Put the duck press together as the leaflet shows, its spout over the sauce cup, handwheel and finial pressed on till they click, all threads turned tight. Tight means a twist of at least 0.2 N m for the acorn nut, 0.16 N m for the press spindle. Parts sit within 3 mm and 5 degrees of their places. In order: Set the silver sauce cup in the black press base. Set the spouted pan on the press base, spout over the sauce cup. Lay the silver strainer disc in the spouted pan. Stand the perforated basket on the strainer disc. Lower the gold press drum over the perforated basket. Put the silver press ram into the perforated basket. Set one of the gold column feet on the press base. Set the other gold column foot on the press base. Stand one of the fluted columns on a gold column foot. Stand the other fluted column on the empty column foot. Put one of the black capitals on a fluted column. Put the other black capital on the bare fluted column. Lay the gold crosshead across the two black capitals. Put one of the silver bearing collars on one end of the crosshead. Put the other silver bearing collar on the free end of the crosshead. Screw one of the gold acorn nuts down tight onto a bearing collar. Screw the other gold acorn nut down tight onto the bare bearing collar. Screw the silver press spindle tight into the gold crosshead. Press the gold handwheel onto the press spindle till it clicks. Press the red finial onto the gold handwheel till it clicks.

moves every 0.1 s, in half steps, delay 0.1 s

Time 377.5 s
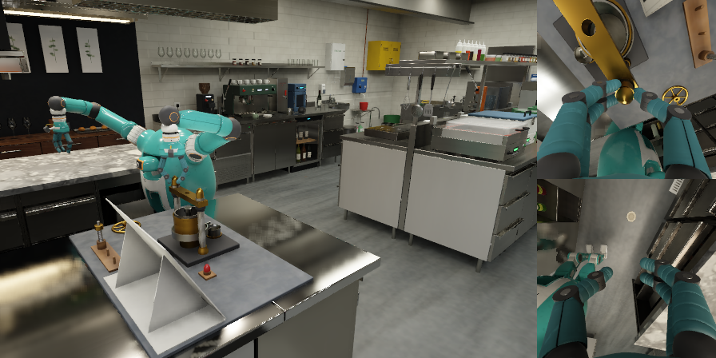C518 R237606696500600500410500543037t500472645i512526647m488527647e247564767 L412606564500600501400500504016t500517645i512485646m488484646e459567618

L502500500498604500500
L502500500500604500500
L502500500500604500500
L502500500500604500500
L502500500500604500500
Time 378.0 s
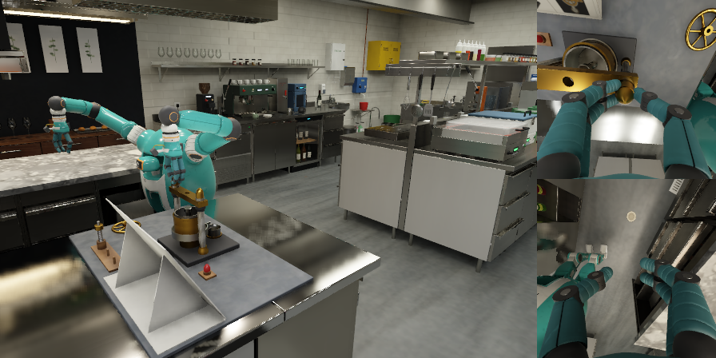C518 R237606696500600500410500543037t500472645i512526647m488527647e247564767 L412606565500600501447500585016t500517645i512485646m488484646e459567618

L502500500500604500500e500498502
L502500500500604500500
L502500500498606500500
L502500500500598500500
L500500498500560500500
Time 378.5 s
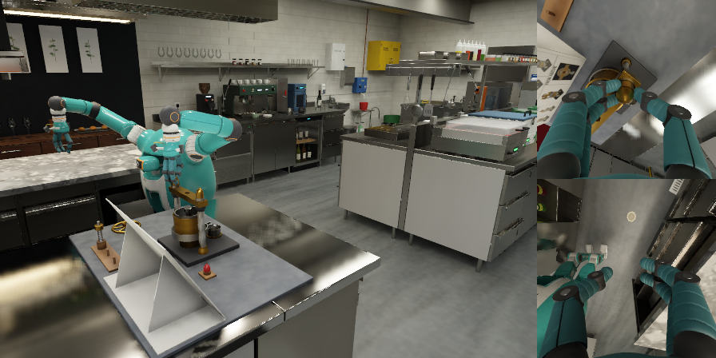C518 R237606696500600500410500543037t500472645i512526647m488527647e247564767 L413606565500600500547500588015t500517645i512485646m488484646e460568619

L500500498500522500500
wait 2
Lt500481492i500513495m500515494
Lt500493498i500505499m500505499
Lt500501500i500499500m500499500
Lt500502500i500498500m500498500
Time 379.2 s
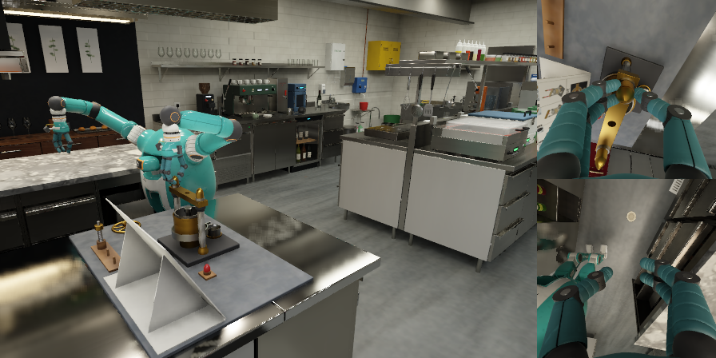C518 R237606696500600500410500543037t500472645i512526647m488527647e247564767 L412606565500600500556500583018t500518646i512484646m488484647e460568618

Lt500503500i500497500m500497500
Lt500503500i500496500m500496500
Lt500504500i500494500m500494500
Li500496500
Lm500497500
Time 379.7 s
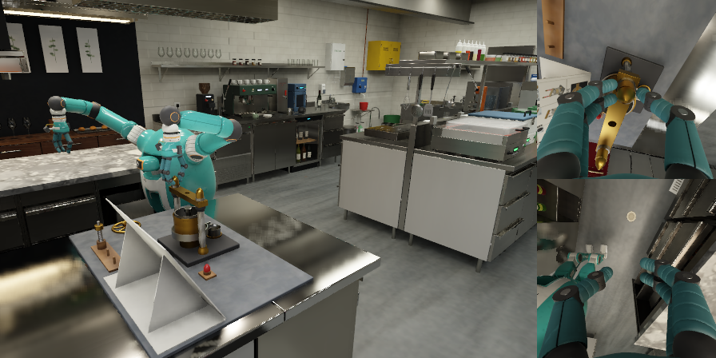C518 R237606695500600500410500543037t500472645i512526647m488527647e247564767 L412606565500600500556500583029t500524646i512477646m488477647e460568618

hold
L500500500500494500500
L498500500500460500500
L498500500500424500500
L498500500500408500500e497494503
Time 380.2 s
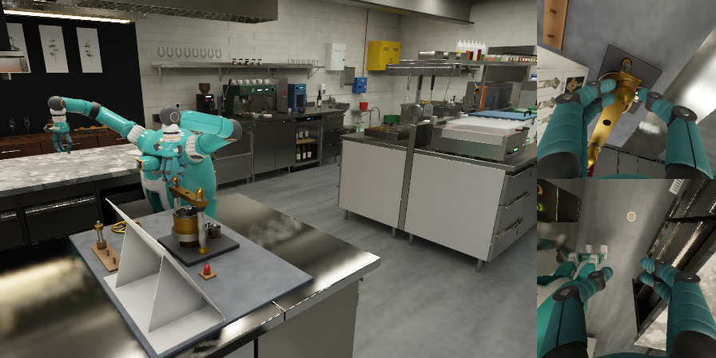C518 R237606695500600500410500543037t500472645i512526647m488527647e247564767 L412606565500600500529500596030t500524646i512477646m488477647e460568618

L498500500500406502500
L498498498500404502500
L500500498502404500500
L500500498502404500500
L500500498500404500500e498496502
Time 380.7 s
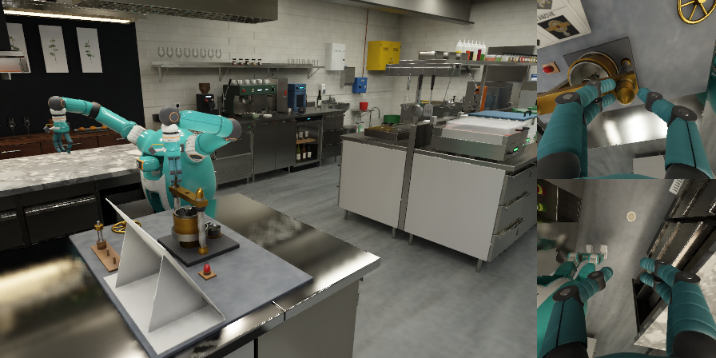C518 R237606695500600500410500543037t500472645i512526647m488527647e247564767 L412606565500600501444499583030t500524646i512477646m488477647e459567618

L500500500500404500500
L500500500500404500500
L502500498500404500500
L502500498500404500500e499494504
L502500500502404500500
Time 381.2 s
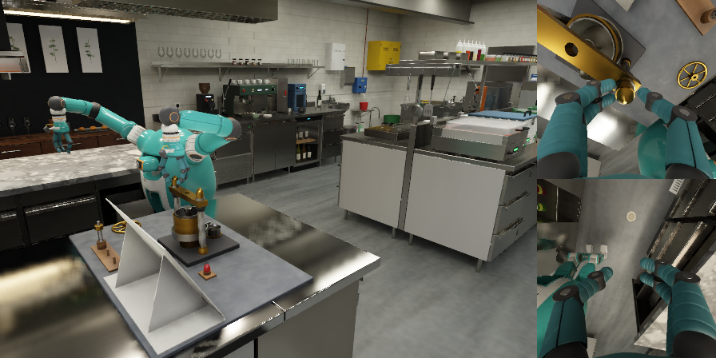C518 R237606695500600500410500543037t500472645i512526647m488527647e247564767 L412606564500600501400500508030t500524646i512477646m488477647e459566619

L500500500500404500500
L500500500500404500500
L502500500500410500500
L502500500502442500500
hold
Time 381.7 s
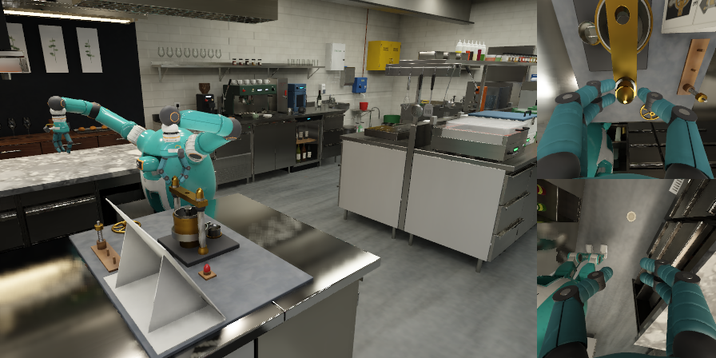C518 R237606695500600500410500543037t500472645i512526647m488527647e247564767 L412606564500600501424501435030t500524646i512477646m488477647e459566619

hold
hold
Lt500495500i500504501m500505500
hold
Lt500495500i500504500m500505500
Lt500495500i500506500m500505500
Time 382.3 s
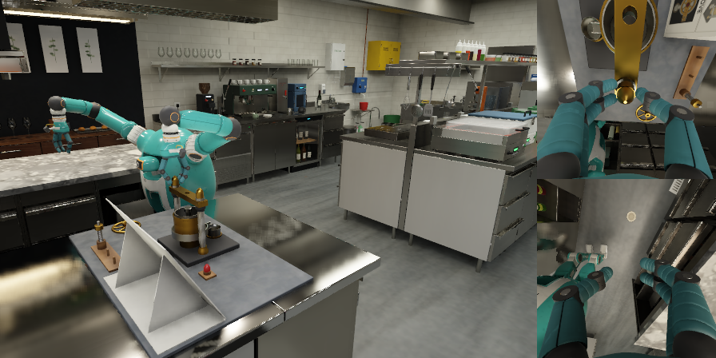C518 R237606695500600500410500543037t500472645i512526647m488527647e247564767 L412606564500600501425501434022t500520646i512480647m488481647e459566619

Lt500495500i500506500m500505500
Lt500500499m500501500
Lt500495498i500503498m500504498
Lt500485493i500510495m500512495
Lt500476489i500517492m500518492
Lt500480492i500513495m500515495
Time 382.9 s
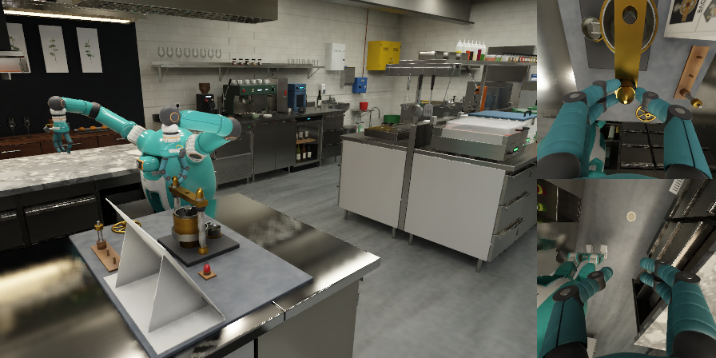C518 R237606695500600500410500543037t500472645i512526647m488527647e247564767 L412606564500600501425501434016t500517645i512485646m488483646e459566619

Lt500482492
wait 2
L500500500498540500500
L500500500498580500500
L500500500500594500500e498498500
L500500500500596500500
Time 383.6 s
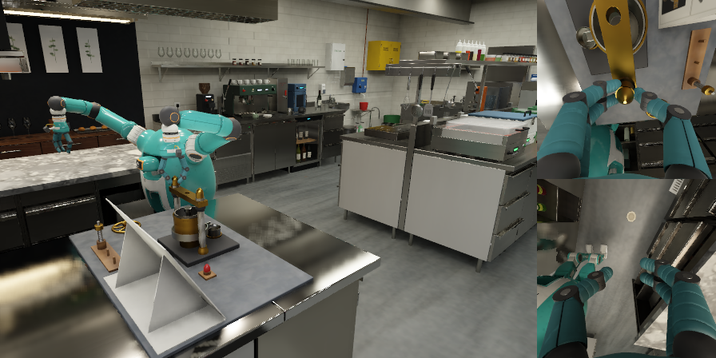C518 R237606696500600500410500543037t500472645i512526647m488527647e247564767 L412606564500600501406500467015t500517645i512485646m488484646e459566619

L500500500498596500500t500481492i500514495m500515494
L500500500498596500500t500480491i500515494m500517493
L500500500500596500500t500477489i500517493m500519492
L500500498500596500500t500475487i500518492m500520491e498498500
L500500498500596500500
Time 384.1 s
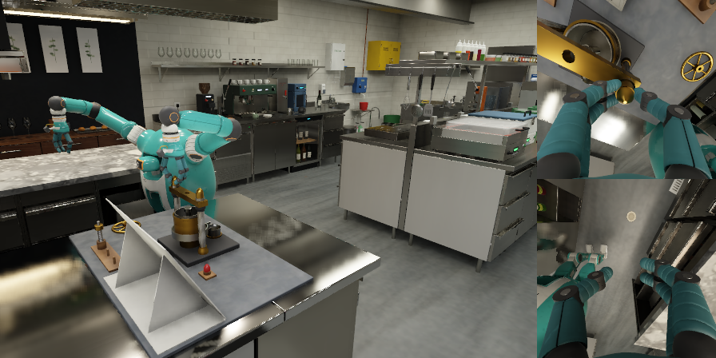C518 R237606696500600500410500543037t500472645i512526647m488527647e247564767 L412606565500600501415500553015t500517645i512485646m488484646e459567618

L500500500500596500500
L500500500500596500500
L500500498500596500500
L500500498498596500500e500498502
L500498498498598500500
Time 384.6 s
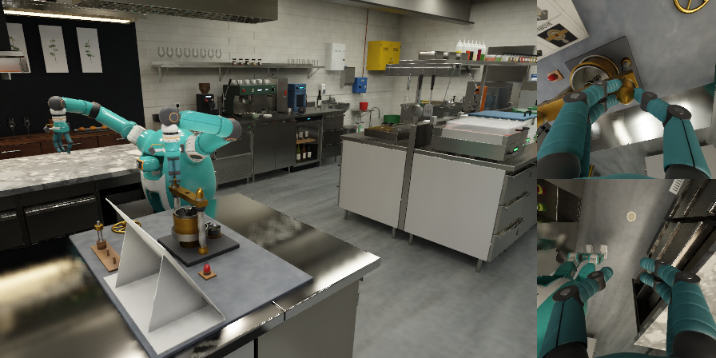C518 R237606696500600500410500543037t500472645i512526647m488527647e247564767 L412606565501600500497500600015t500517645i512486646m488484646e460567618

L500500498500598500500
L500500498500590500500
L500498498500556500500
L498498498500522500500
hold
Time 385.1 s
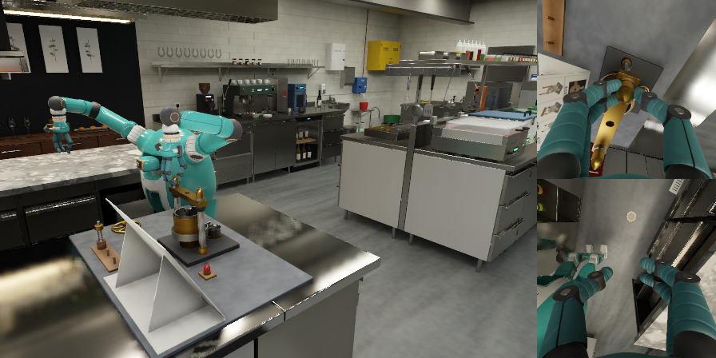C518 R237606696500600500410500543037t500472645i512526647m488527647e247564767 L412606565501600500555499583015t500517645i512485646m488484646e460568618

hold
Lt500481491i500514494m500515494
Lt500493498i500505499m500505499
Lt500501500i500499500m500499500
Lt500502500i500498500m500498500
Lt500503500i500497500m500497500
L500500500t500503500i500496500m500496500
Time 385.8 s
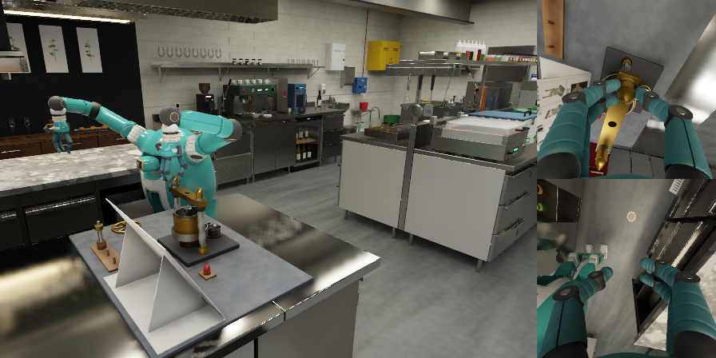C518 R237606695500600500410500543037t500472645i512526647m488527647e247564767 L412606565500600500556500583022t500521646i512483646m488481646e460568618

Lt500504500i500494500m500495500
Lt500504500i500495500
Lt500502500i500496500
hold
L500500500500492500500
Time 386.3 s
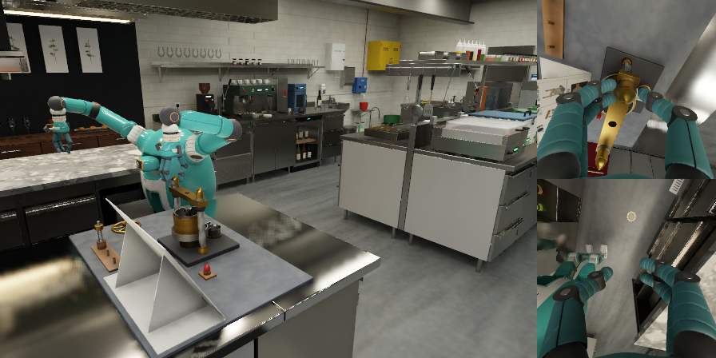C518 R237606695500600500410500543037t500472645i512526647m488527647e247564767 L412606565500600500556500583030t500525646i512477646m488477646e460568618

L500500500500458500500
L498500500500422500500
L498500500500404500500e497494503
L498500500500400500500
L498500500500400500500
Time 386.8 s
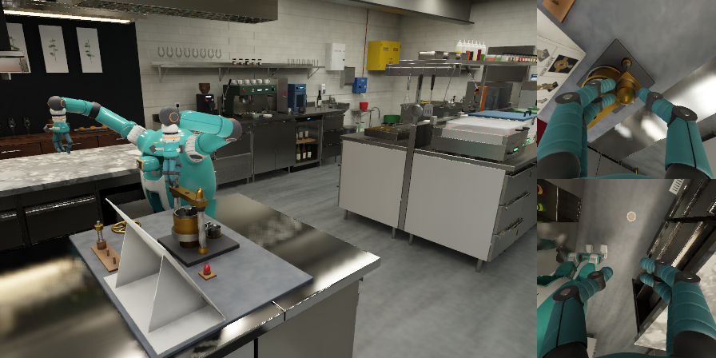C518 R237606695500600501410500543037t500472645i512526647m488527647e247564767 L412606565501600500491500600031t500525646i512477646m488477646e459567619

L500500500500400500500
L500500498500400502500
L500500498500400502500e499494504
L500500498500400500500
L500498498500408500500
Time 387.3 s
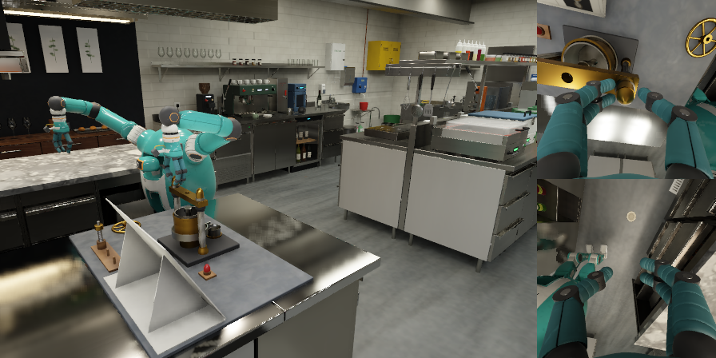C518 R237606695500600500410500543037t500472645i512526647m488527647e247564767 L412606565500600501415500552031t500525646i512477646m488477646e459566619

L500500498500442500500
L500500500500478500500
hold
hold
Lt500496500i500503500m500504500
Lt500495500i500504500m500505500
